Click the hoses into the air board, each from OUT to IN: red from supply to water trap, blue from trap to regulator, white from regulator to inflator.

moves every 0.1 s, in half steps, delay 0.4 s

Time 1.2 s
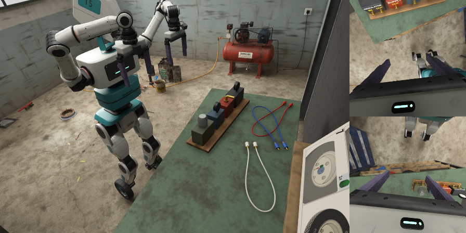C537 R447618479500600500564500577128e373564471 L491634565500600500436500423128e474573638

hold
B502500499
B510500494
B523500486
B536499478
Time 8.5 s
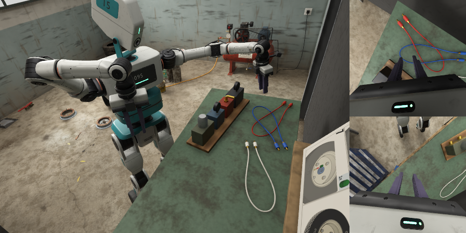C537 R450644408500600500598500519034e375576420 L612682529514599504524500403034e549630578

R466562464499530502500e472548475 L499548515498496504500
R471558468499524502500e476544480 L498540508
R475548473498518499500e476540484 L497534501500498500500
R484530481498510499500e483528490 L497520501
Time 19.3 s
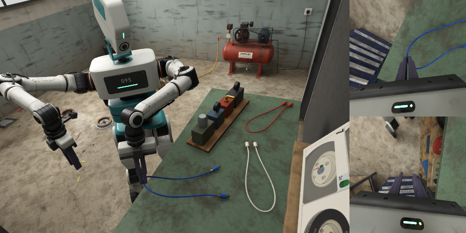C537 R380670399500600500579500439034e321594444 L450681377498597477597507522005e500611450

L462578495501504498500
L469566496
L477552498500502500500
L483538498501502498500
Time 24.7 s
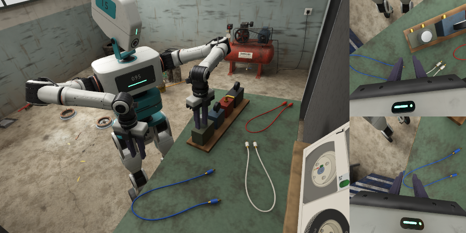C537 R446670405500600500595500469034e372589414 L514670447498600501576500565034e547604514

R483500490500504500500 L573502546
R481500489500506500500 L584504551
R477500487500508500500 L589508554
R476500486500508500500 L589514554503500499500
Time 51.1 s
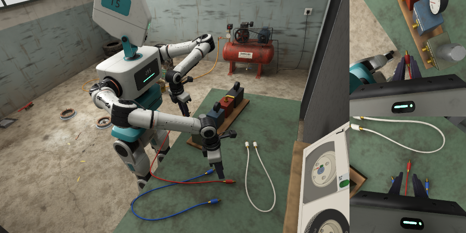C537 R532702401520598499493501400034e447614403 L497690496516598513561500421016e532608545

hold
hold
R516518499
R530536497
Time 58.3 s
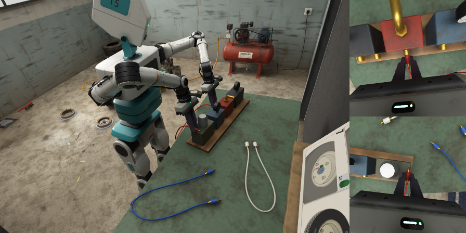C537 R507689463519597487440501420017e453585423 L542707534516598488440500420016e525624615

hold
hold
L500500500500500500500
hold
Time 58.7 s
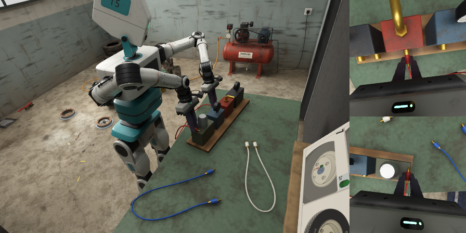C537 R507689463517598488441501420017e453586422 L542707534517598488441500420016e525624615

hold
hold
L501500498
hold
hold
hold
L503502499500500500518
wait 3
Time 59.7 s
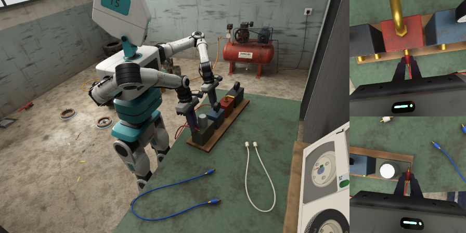C537 R507689463517598488441501420017e453586422 L542707534517598488441500419016e525624615

R497508501 L499496502
R482488514 L494474504499502502500
R464472534 L488450506
R456480559 L484430506
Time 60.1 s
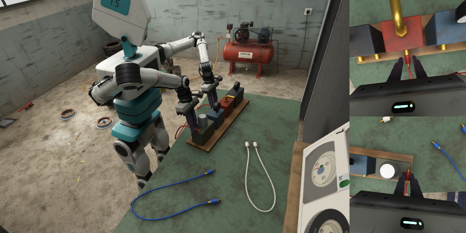C537 R507689463517598488441501420017e453586422 L542707534517598488441500419034e525624615

R458506578 L483422498
R470532585 L491426478
R478546587 L499436455
R479552585 L506448436e536464435
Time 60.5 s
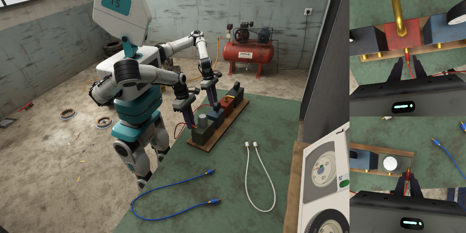C537 R501686470517598488440500420017e452582426 L540697535516598487440499420034e523622618

R486554575 L510464429e535466432
R504554551 L517486437
R522552524 L522506449
R529540500e518526513 L524520465498500499500
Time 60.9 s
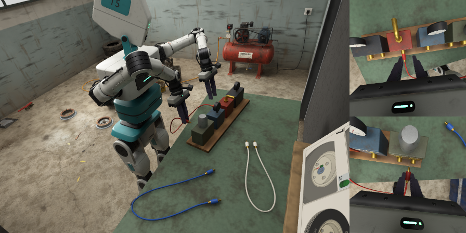C537 R495695489517598487440499420017e463584441 L539682526516598488440500420034e527615610

R527526486 L521522479
R516510490 L512514493
R506502496
hold
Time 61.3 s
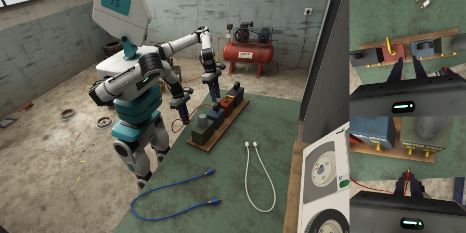C537 R498705496516598487440500420017e470591450 L543682515516598488440500420034e532613598

hold
R511500490 L500510500501498498500
R522500482501500503500 L502520501
R524502483 L502524501
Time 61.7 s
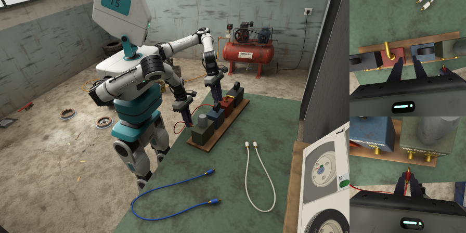C537 R500707494517598488440500420017e470592449 L545684514516598487440499420034e533614598

R520500485 L502520501
R514500489 L500518500
R513500491 L500516500
R511500492 L500518500
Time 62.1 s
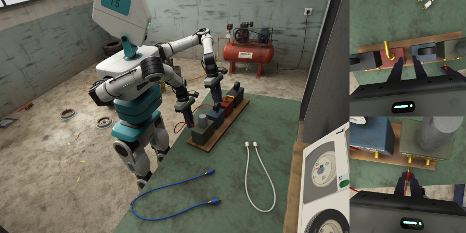C537 R504707492516598488440500420017e470593446 L545688514517598488441500419034e533615597

R511500492 L500522500
R511500492499500497500
hold
hold
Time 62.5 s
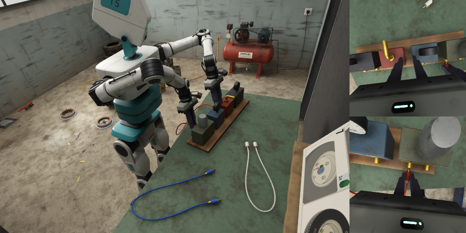C537 R506707490515598489441500420017e470594445 L545689514518598487441500419034e533616597

R511500490 L497526501
R517500488496500498500 L496528505
R521500484 L493530505
R521500484497500496500 L493532505
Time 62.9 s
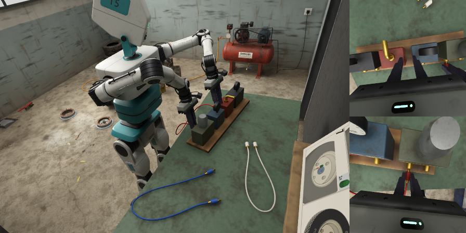C537 R507707490516598489441501419017e470594444 L545689514518598487441500419034e533616597

R525500481 L490532506
R527500480495502496500
hold
hold
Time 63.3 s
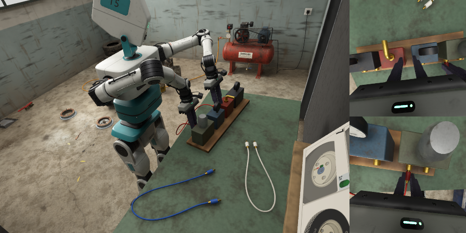C537 R508707489516598489441500419017e470594444 L545689514519597486441500419034e533616598

R511500490499500497500 L493530505
R504500497500500500500 L496528503
R500500500 L499522502
R496500503 L500516500
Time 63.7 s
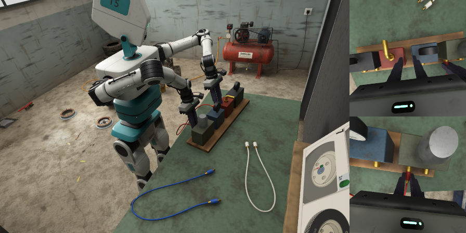C537 R509707488516598488441500419017e470595444 L545689514520597486441500419034e533617598

L500514500
hold
hold
R500500500500500500500
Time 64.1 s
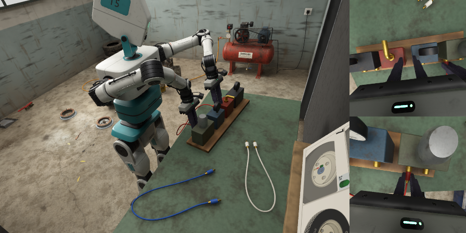C537 R509707488516598488441500419017e470595444 L545689514517598487441500419034e533616598

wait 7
R500500500500500500518
hold
hold
hold
hold
R503502499
R503496499 L500512500
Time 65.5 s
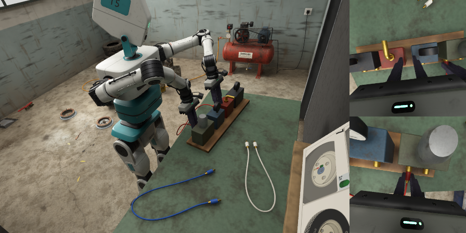C537 R509707488517598488441500419017e470594444 L545689514517598487441500419034e533616597

R495472502 L500506500
R487444505500498500500 L500500500
R478424496500494500500
R470418483501488503500
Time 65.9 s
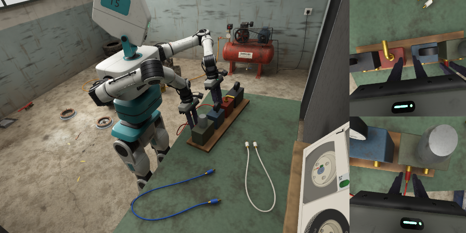C537 R508706489517598488441500419035e470594444 L545689514517598487441500419034e533616597

R464426460501482503500
R461440437501478503500 L497496501
R467456420501474503500 L484480510
R478466412500474504500 L472458517500496500500
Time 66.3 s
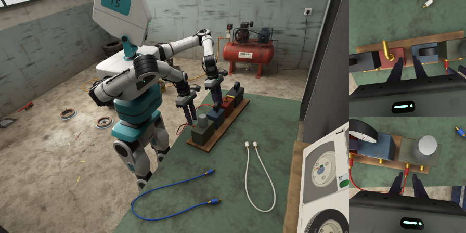C537 R504691487517598489445500417035e463585438 L545689514517598488441500419034e533616597

R490470406500474504500 L472438513500488500500
R501472405500472504500 L478430500501480503500
R511474403500472504500e439522442 L489432486504472506500
R519476405500474504500e448520455 L501442474504468506500
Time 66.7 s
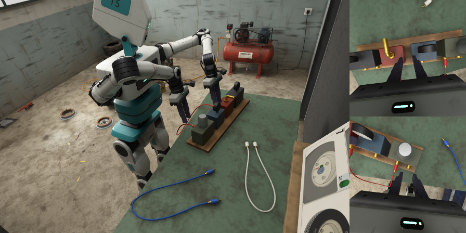C537 R497680471518598493461501408035e447582420 L542684516517598488442500419034e532615600

R523476411499478502500 L508460464504470506500
R521480419499482502500 L512478457503472504500
R519482432499486502500 L511502454501476503500
R514486447499490502500 L509518462501484503500
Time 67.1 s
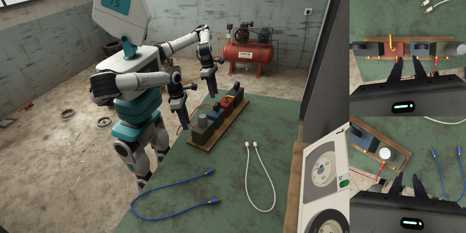C537 R499674450516599498481501402035e433587406 L539670514517598492459500409034e533607594

R509494473497494501500 L505516480499492502500
R503498493
L500500500
R500500500
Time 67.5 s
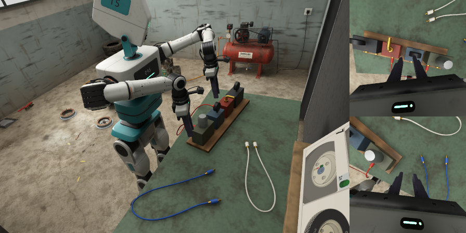C537 R503670435515599500492501400035e427591401 L542669505515599497475501403034e535605582

B500500499
B500500491
B500500477
R499500497 B500500462
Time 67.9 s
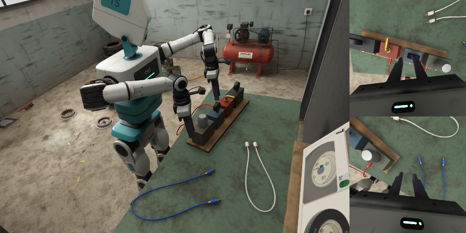C537 R503670434515599499493500400035e428591401 L542670504514599496476500403034e535606581

L499500497 B500500449
L499500497 B500500439
R498500499 B500500433
L498500499 B500500430
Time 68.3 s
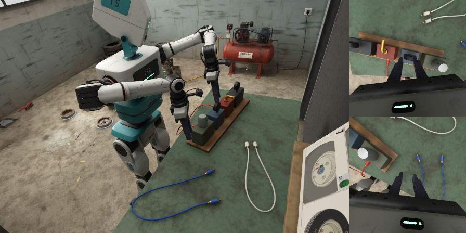C537 R497670429514599498487500401035e419591401 L540670496514599495470500405034e539606574

B500500429
B500500433
B500500441
B500500451
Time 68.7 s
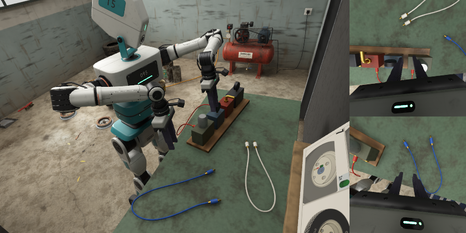C537 R476670415514599495467500405035e394591403 L532670473513599493452500412034e546606549

L502500501 B500500464
R502500501 B500500478
L502500501500500500500
R504500502 L503500504
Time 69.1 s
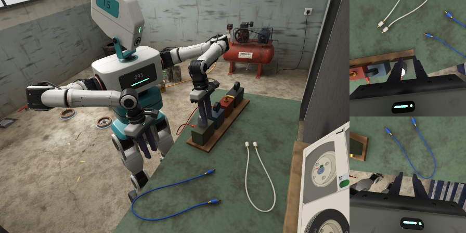C537 R455670407513599493451500413035e372591410 L520670453511599490436500423034e548606526

hold
hold
hold
L502512483500490500500
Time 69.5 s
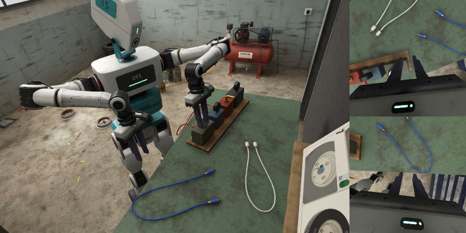C537 R451670406513599492447500415035e368591412 L518670449511599490433500425034e548606521

L504524469500478500500
L506530461499472497500
L506528459499468497500
L504528460498464499500
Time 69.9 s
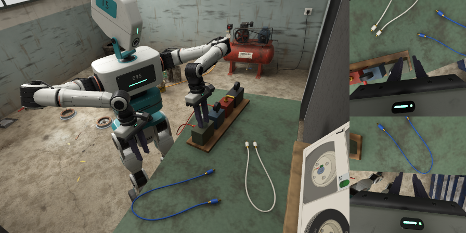C537 R451670406512599492447500415035e369591412 L518670448511599490436500423034e548606520

L505526462498464499500
L504526464499464497500
L505526467499464497500
L505524467497464496500
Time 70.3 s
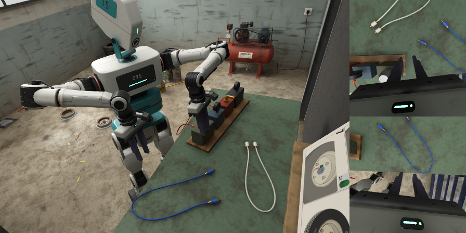C537 R451670406512599492447500415035e369591412 L519677440514599494456501410034e544608511

L505522467497464496500
L503524466499464497500
L503524466498466499500
L503526466498466499500
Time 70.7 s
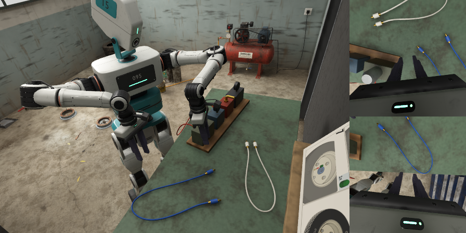C537 R451670406512599492447500415035e369591412 L520682432517598498483501402034e539611502

L505526467499464497500
L503530466499464497500
L503534466499466497500
L500538471499470497500
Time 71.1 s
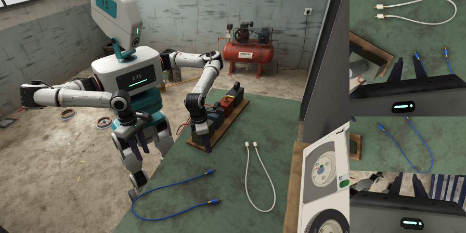C537 R451670406512599492447500415035e369591412 L521688425518598502510501400034e533614494

L500542478499474497500
L501544485498484499500
L500540491498492499500
L500524496
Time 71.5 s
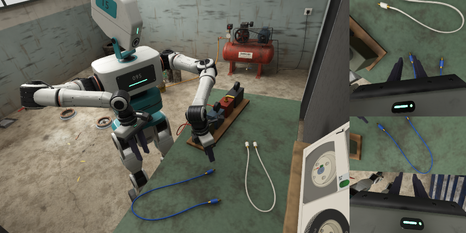C537 R451670406512599492447500415035e369591412 L522695418519598508536501407034e525620485

hold
hold
hold
hold
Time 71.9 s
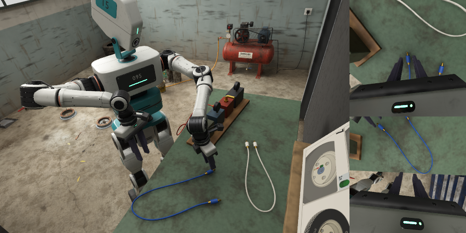C537 R451670406512599492447500415035e369591412 L521703415519598509544500410034e521625482

hold
L495520497
L490542497
L492548498500502500500
L495544497
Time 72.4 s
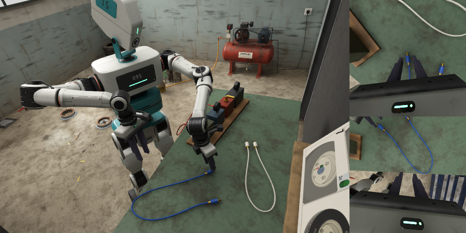C537 R451670406512599492447500415035e369591412 L521703415519598509543500410034e521625482

L496534498
L498526499
L500514500
hold
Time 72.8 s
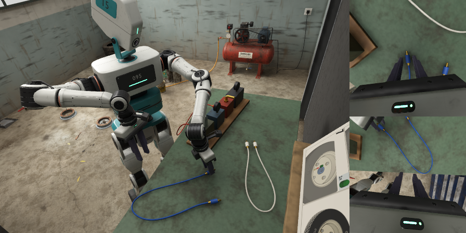C537 R451670406512599492447500415035e369591412 L520712415519598509543500410034e519630481

hold
L500502500502500501466
hold
hold
